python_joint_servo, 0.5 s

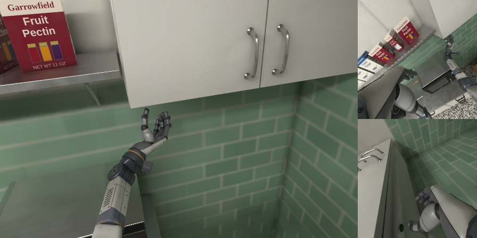R joints 55 2 18 37 44 37 88, 685 -389 1458, 60 -21 77, 30 -84 -46, 55, tips 15 12 124, 21 82 125, 4 82 125, -12 83 122, -27 84 109. L joints 161 5 -80 63 -63 115 -113, 264 -31 1724, 0 0 -100, -100 0 0, 96, tips 15 12 123, 21 -106 124, 4 -106 125, -12 -107 122, -28 -104 102. Torso joints 902. Camera -24 -296 1810, 86 -20 -47, -26 -96 -6
right.servo_j([0.966, 0.039, 0.314, 0.641, 0.768, 0.650, 1.544])
right.gripper.move(0.055)
right.move_thumb(0.015, 0.012, 0.124)
right.move_index(0.021, 0.082, 0.125)
right.move_middle(0.004, 0.082, 0.125)
right.move_ring(-0.012, 0.083, 0.122)
right.move_little(-0.027, 0.084, 0.109)
left.servo_j([2.808, 0.094, -1.397, 1.102, -1.104, 2.009, -1.973])
left.gripper.move(0.096)
left.move_thumb(0.015, 0.012, 0.123)
left.move_index(0.021, -0.106, 0.124)
left.move_middle(0.004, -0.106, 0.125)
left.move_ring(-0.012, -0.107, 0.122)
left.move_little(-0.028, -0.104, 0.102)
torso.move(0.902)

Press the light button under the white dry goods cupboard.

right.servo_j([0.964, 0.026, 0.344, 0.704, 0.783, 0.604, 1.488])
right.gripper.move(0.056)
right.move_index(0.021, 0.083, 0.125)
